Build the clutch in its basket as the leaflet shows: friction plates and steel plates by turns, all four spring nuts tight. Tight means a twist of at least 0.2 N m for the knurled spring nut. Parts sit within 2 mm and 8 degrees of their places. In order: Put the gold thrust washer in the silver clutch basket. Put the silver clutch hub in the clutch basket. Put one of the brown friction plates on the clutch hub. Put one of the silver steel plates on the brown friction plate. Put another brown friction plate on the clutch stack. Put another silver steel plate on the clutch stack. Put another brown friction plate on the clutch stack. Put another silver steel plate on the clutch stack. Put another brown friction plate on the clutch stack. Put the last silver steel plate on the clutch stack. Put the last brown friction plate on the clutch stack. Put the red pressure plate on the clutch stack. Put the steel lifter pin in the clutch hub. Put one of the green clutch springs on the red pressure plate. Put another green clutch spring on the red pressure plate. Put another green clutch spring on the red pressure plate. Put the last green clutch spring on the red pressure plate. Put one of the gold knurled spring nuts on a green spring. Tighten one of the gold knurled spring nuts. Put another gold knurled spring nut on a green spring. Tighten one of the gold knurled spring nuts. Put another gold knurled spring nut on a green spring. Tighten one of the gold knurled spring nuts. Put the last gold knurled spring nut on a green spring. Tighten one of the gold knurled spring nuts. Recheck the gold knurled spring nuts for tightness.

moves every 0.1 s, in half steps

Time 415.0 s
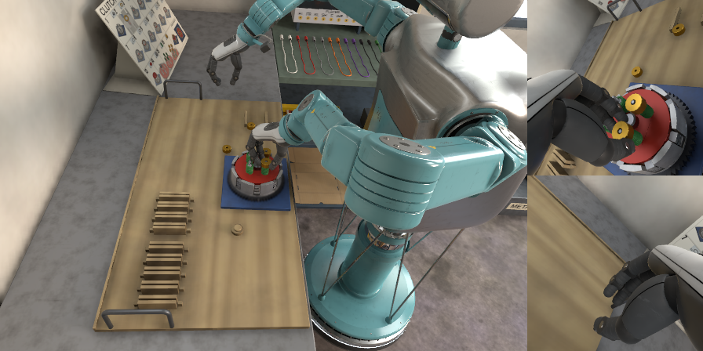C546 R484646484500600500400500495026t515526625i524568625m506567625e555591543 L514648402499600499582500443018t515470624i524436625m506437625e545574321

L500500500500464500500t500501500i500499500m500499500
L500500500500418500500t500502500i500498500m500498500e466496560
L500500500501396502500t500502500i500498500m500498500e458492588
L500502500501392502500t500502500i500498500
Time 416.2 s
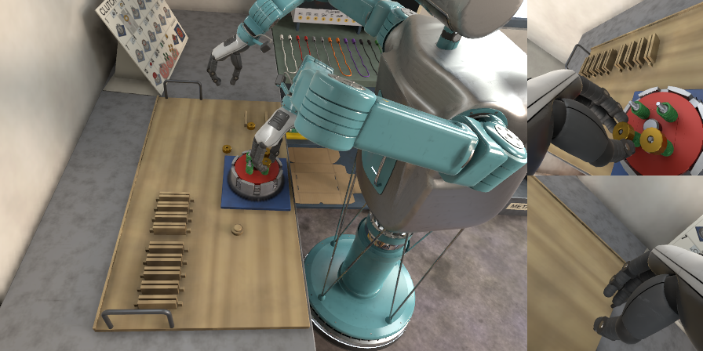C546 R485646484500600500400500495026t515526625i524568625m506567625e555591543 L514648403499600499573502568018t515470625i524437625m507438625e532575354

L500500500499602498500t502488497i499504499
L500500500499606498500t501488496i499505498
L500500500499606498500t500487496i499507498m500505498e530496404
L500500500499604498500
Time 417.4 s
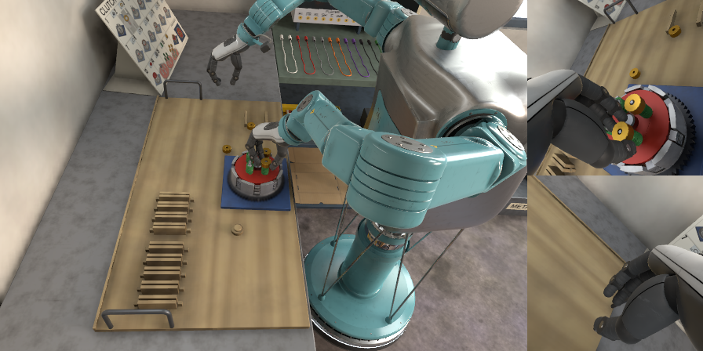C546 R485646484500600500400500495026t515526625i524568625m506567625e555591543 L514648403498600499581500441023t515472624i524434625m506435625e545573321

L500500500500492500500m500498500
L502500499500456500500t500501500
L500500500500418500500m500498500
L498500501501398502500e458490585
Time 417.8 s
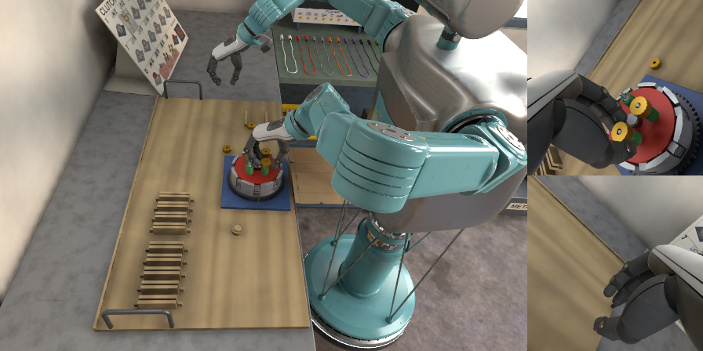C546 R485646484500600500400500495026t515526625i524568625m506567625e555591543 L515647403499600499598501478024t515473624i524433625m506434625e541574326

L499502498501392502500m500499500
L499504498501392502500e465498603
L500502500500394500500t500497500i500503500m500502500
L501500502498394501500t500495500i500505500m500504500
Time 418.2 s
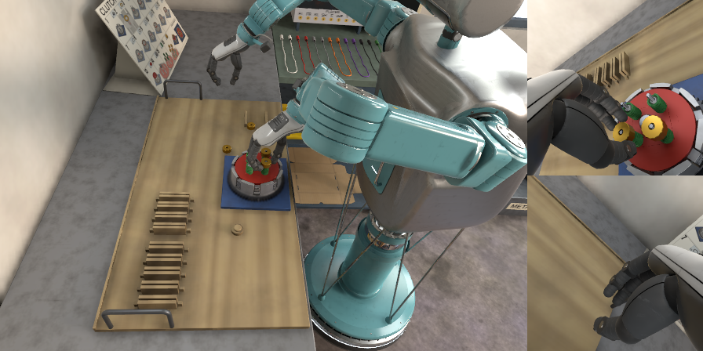C546 R485646484500600500400500495026t515526625i524568625m506567625e555590543 L514648402499600500589501546024t515473624i524434625m506434625e534573346

L501500502498400501500t500499500i500505500m500504500e482520573
L500500500498436501500t500501500i500505500m500504500
L500500500498482501500i499500500m500504501
L500500500500538500500t501495499i499502499m500501500
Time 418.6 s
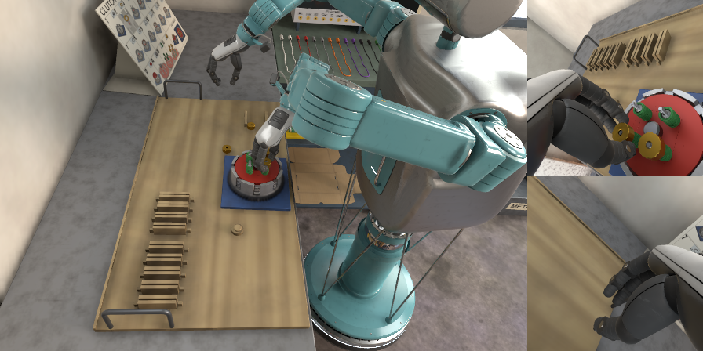C546 R484646484500600500400500495026t515526625i524568625m506567625e555591543 L514648403498600499562502579020t514473625i524438626m506438626e532576356

L502500499499582498500t501490498i499504498m500502498e512482444
L502500499499602498500t501487497i499507498m500504497
L500500500499606498500t500486496i499507498e525486413
L500500500499606498500i499508498
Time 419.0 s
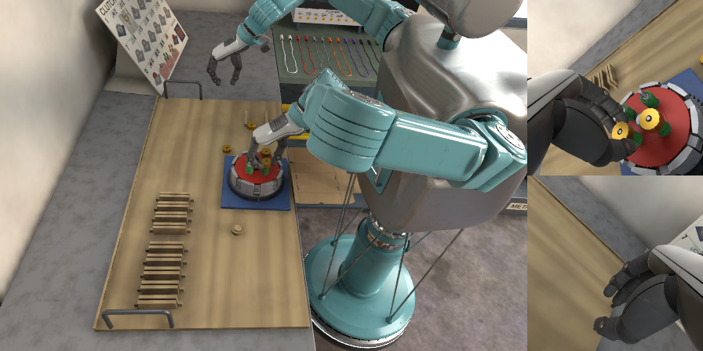C546 R485646484500600500400500495026t515526625i524568625m506567625e555591543 L514648403499600498599501517017t515470624i524438625m506438625e535573342

L500500500499606498500e538500397
L500500500499606498500t500488497m500505498
L502498499499600498500t500491498i499506499m500504499
L500498500502566499500t500497499i499502499m500501499e528506452
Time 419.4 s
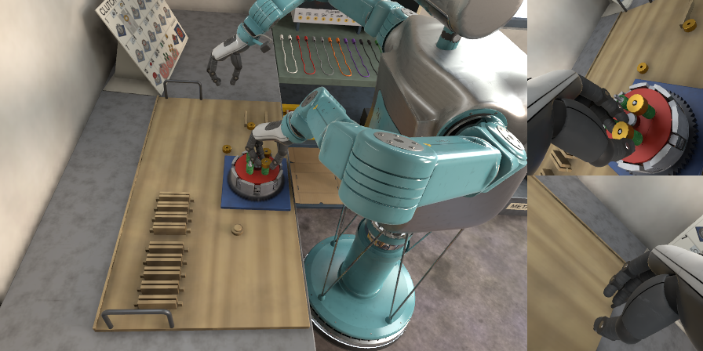C546 R485646484500600500400500495026t515526625i524568625m506567625e555591543 L514648402499600498585500447017t515470624i524437626m506438625e543574323

L500500500503520500500t500501500i500499500m500499500
L500500500502462499500t500501500m500499500
L500500500502418499500t500501500i500498500m500498500e468492559
L498500501501398502500t500502500i500498500m500498500
